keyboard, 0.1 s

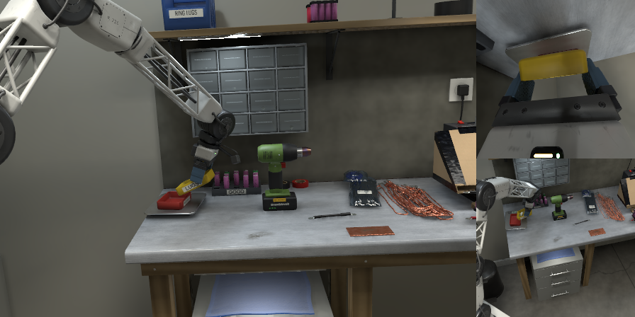R -143 383 1466, -33 94 7, -19 0 -98, 85. Camera 504, -1 22 97, 100 5 0

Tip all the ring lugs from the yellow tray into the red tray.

> a2 r1 k1 l2 x4
